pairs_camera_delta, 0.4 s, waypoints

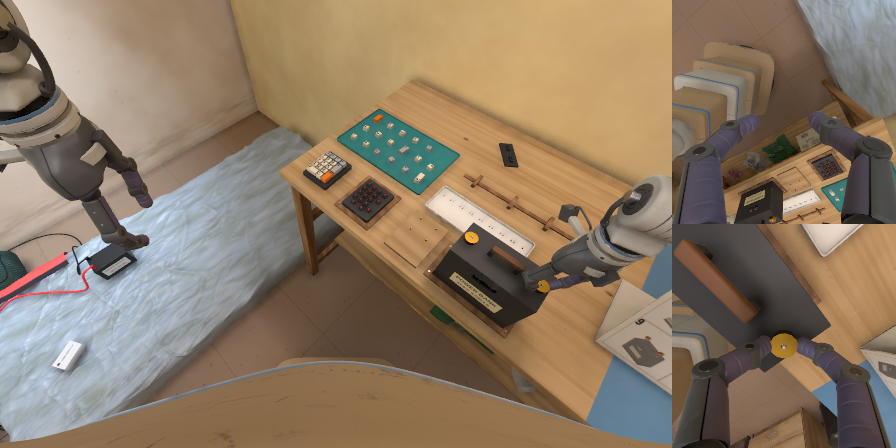R 376 111 521, 0 53 85, 100 -4 2, 20, tips 0 -19 146, 0 18 146. L -261 -8 385, 0 54 84, -26 -81 52, 47, tips 0 32 146, 0 -32 147. Base. Head 0 57. Camera 644, 0 -54 -84

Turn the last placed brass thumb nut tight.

R: position x=+0 y=-1 z=+0 rotation rx=-0.2 ry=+27.6 rz=+43.4 grip=-15 thumb thumb_x=+0 thumb_y=+12 thumb_z=-5 index index_x=+0 index_y=-16 index_z=-6 | L: position x=+0 y=+0 z=+0 grip=-1 thumb thumb_x=+0 thumb_y=+0 thumb_z=+0 index index_x=+0 index_y=+0 index_z=+0 | base forward=+0 left=+0 turn_left=+0.0
